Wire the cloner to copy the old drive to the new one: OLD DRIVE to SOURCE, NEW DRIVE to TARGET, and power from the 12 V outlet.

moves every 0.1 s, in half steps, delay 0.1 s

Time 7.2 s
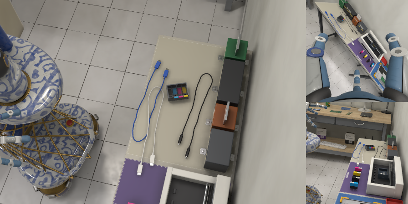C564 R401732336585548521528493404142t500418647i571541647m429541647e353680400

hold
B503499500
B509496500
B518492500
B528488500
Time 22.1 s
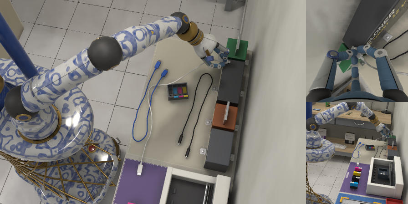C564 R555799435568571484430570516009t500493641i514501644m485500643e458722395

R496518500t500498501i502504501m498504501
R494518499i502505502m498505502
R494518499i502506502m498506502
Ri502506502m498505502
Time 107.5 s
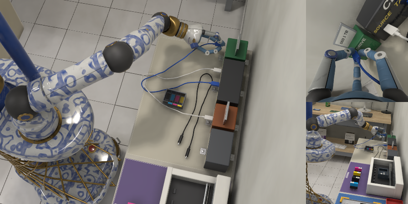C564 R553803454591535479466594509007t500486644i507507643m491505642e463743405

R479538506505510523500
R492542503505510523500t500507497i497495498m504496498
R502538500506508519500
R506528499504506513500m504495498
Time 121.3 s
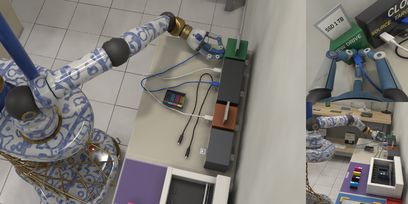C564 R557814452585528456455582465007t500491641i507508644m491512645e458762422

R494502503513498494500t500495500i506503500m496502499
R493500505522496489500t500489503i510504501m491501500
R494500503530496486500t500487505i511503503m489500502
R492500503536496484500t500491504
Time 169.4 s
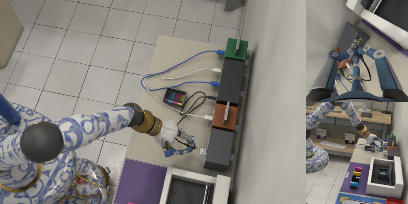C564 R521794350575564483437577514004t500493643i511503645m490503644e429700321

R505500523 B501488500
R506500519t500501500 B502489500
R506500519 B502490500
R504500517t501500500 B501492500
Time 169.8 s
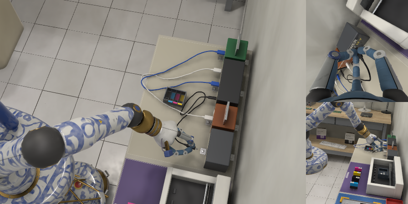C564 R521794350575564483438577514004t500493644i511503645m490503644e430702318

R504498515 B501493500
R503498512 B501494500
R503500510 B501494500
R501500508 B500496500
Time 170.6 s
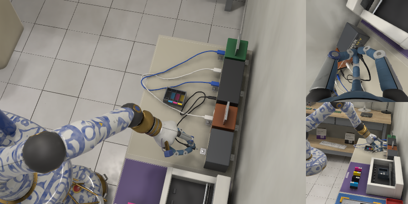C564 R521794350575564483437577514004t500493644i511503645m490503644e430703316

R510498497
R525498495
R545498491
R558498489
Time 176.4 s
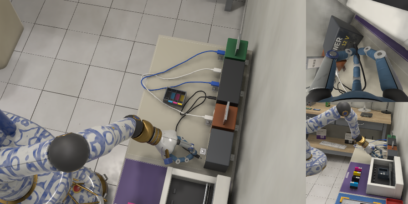C564 R523812349581556481445583512007t500489644i510505644m490505644e441715320

hold
hold
R500498500500492498500
R500498498500482498500
R503498494500472498500
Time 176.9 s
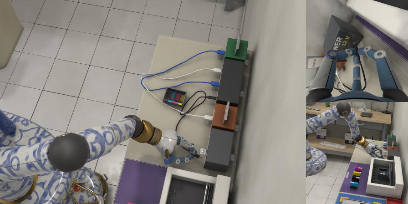C564 R523812350581556483445583511007t500489644i510505644m490505644e441715319

R505498493502468500500
R503498494502474500500
R502498496500486500500
hold
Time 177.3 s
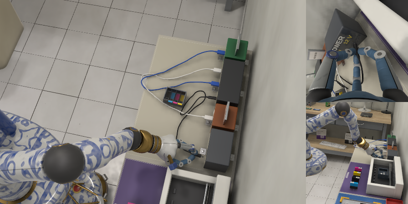C564 R524812349583555499445583501007t500489644i510505644m490505644e439714312

hold
hold
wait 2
R502500500502498498500
R504500500
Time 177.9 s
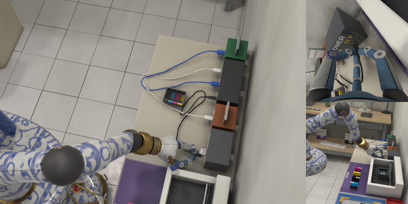C564 R524812349583555501445583500007t500489644i510505644m490505644e439713311

R504502499
R506502501
R506502501
R506502501
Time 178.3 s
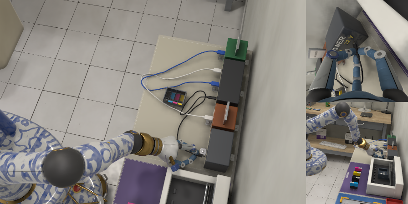C564 R525812349584555502445584500007t500489644i510505644m490505644e439714311

R504502500
R504502500
R506502499
R506502497
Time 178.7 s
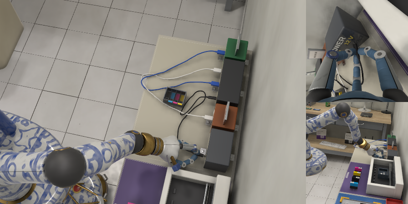C564 R526812349584555502445584500007t500489644i510505644m490505644e440715311

R509502495
R509502493e503508490
hold
hold
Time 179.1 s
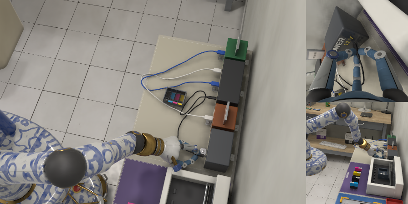C564 R527813349584555502445584500007t500490643i510506644m490506644e440716310

hold
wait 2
R504500497t500516491i477486483m524486483
Rt500517490i475485481m525485481
R502500498t500517489m526485480
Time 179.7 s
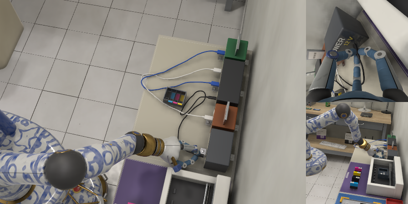C564 R526813349584555502445584500006t500490643i510506644m490506644e440716309

R504500499t500517489i475485480
R506498497
R509498495
R509500493
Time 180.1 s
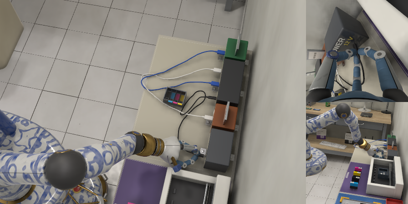C564 R526813349584555502445584500005t500491643i509506644m490506644e440716309

R509504493
R511506493
R511506493
hold
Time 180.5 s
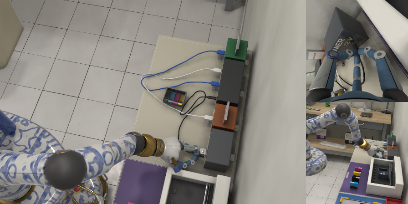C564 R527813348584555502445584500006t500491643i510506644m490506644e440716309

R511500495
R511498495
R511498493
R511500493
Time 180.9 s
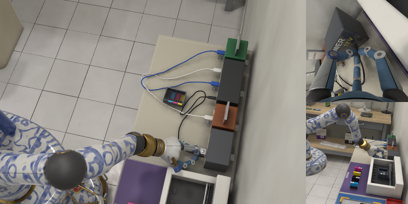C564 R527813349584555502445584500006t500491642i509506644m490506644e440716309

R511502493
hold
hold
hold
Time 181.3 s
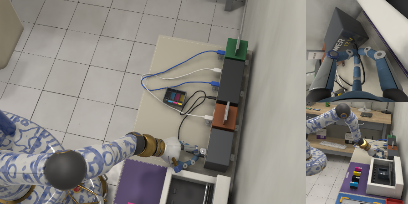C564 R527813348584555503445584500006t500491642i509506644m490506644e440716309

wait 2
R507502495t500513493i479488485m522487485
R504500497t500510495i483490488m518489488
R500500498t500508496i485491490m516491490
R498498500t500507497i486492492m514492491
Rt500504498i491495495m510495494
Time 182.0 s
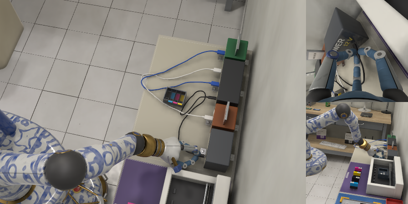C564 R527813348584555502445584500006t500490643i510506644m490506644e440716309

Rt500496501i500501499m500500499
R500500500t500490503i507504502m493504502
Rt500489503i508505502m492505502
Rt500491502i508505502m492505502
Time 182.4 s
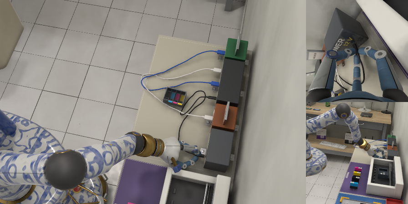C564 R526813348584555502445584500012t500486645i512507645m488507645e440716309

Rt500497501i504502501m496502501
Ri501501500
R500500500498502498500t500501500m501500500
R502502500497508490500
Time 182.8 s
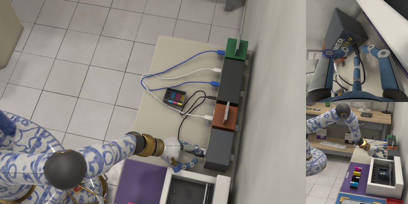C564 R526813348584555502445584500028t500478647i519511647m481511647e440716309

R502502502498516482500
R502504502499520478500
R502502502497522475500
R502504502497522473500
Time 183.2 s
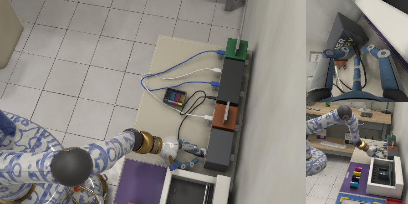C564 R527813348589546493454589504026t500479647i518511646m482511647e443720313

R502504502497522475500
R502502500498514484500
R500500500
hold
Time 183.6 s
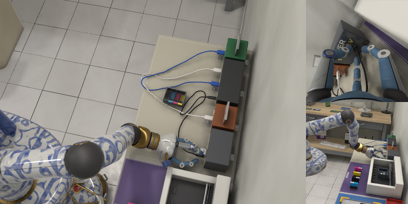C564 R528813348593531480469595507026t500479647i518511646m482511647e448728319

Rt500503500i498499500m502498500
Rt500505500i496498500m504497500
Rt500505500
Rt500505500i496498500m504498500
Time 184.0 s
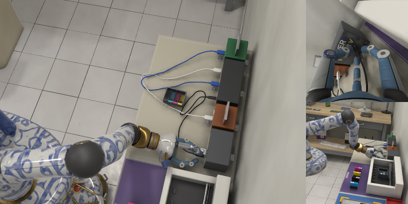C564 R527813348593531480470595507023t500481647i517510646m483510647e448728319

Rt500505500i496497500m504498500
Rt500505500i496497500m504498500
Rt500505500i496497500m505497500
Rt500505500i496498500m500500499
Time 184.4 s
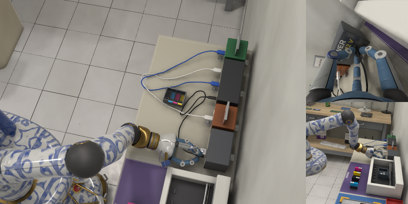C564 R527813348593531480470595507012t500488647i513507647m487507647e448728319

Rt500502498i497498498m503498498
Rt500505496i492496495m508495495
Rt500506496i491495494m511493494
Rm510495495
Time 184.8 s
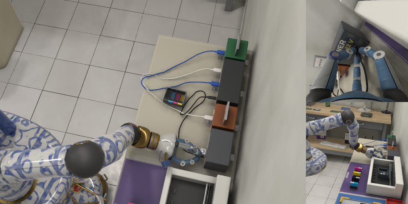C564 R528813348593531480470595507009t500489646i511506647m488507647e448728319

Ri492496496
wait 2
Rt500512494i485492491m516492491
R500498500t500519488i476487482m525486482
R502498498t500522486i472485478m529484478
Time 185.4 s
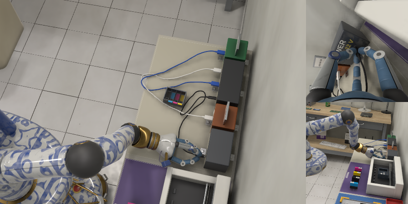C564 R528813348593531480470595507007t500490646i511506646m489506646e448728319

Ri472485478
R504500497m528485478
R508502497
R511500495t500522486i471484476m530484476
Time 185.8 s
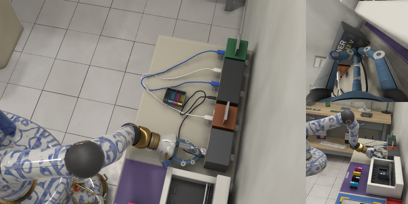C564 R528813348593531480470595507006t500492645i510506646m490506646e448728319

R513500496t500524483i467482471m533481471
R515502494t500526481i465480467m536480466
R515506494t500527480i464479465m537479464
R515508494
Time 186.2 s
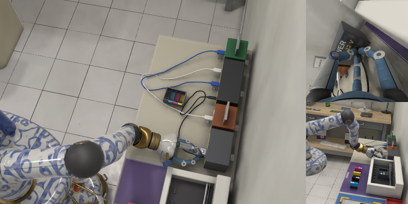C564 R528813348593531480470595507005t500493644i510506645m490507646e448728319

R515508494t500526481i463479464
R515506494t500527480i464479465m536478464
R515502494
hold
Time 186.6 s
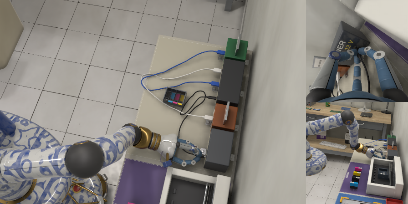C564 R529813348593531480470595507005t500493644i510506645m490507646e449729319

R517500492
R517502492
hold
hold
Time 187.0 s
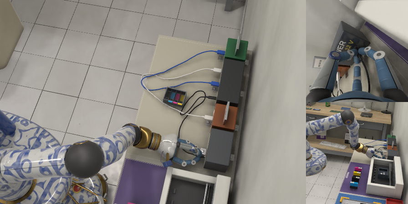C564 R529813348593531480470595507004t500494643i510507645m490507646e448729319

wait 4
Rt500528478i462477461m539477460
R517500492i462477460m539476459
R517498492t500529477
R517496492
R519496490
hold
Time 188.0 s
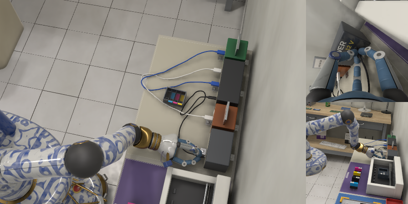C564 R529813348593531480470595507004t500494643i510507645m490507646e448728319

R521500491
R521502491
R517506494t500521483m538485462
Rt500519485i467481466m536488467
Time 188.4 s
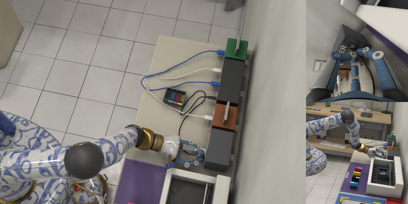C564 R531812346593531479470595507000t500501639i507503643m491497643e448728319

R508508499t500487508i505503504m500508504
R508508499t500487507m503507503
Rm504506503
Ri501503500m507505501
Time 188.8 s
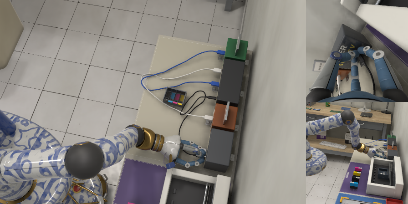C564 R531813346593531480470595507002t500497642i512505647m489497646e448728319

hold
Rt500498502i491496496m510504497
R506502499t500492504i497499500m507506500
R506500499i497498500
R504498500t500497502i497498498m508503498
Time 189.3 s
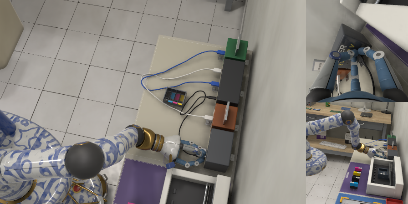C564 R531813346593531480470595507002t500496642i509506646m489496646e448728319

R504498500t500501500i499499499m503501499
R502496500i501501499m500500499
R502494502t500493502i505503500m494507500e500502496
Rt500485503i509505500m492512500
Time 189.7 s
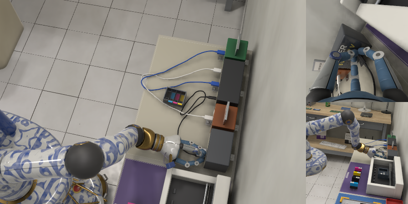C564 R531812346593531480470595507002t500496642i509506646m488496647e448728319

R500496504t500485503
R495498505t500490502m496509500
R495498505t500491503m499505500
R496500503t500493502
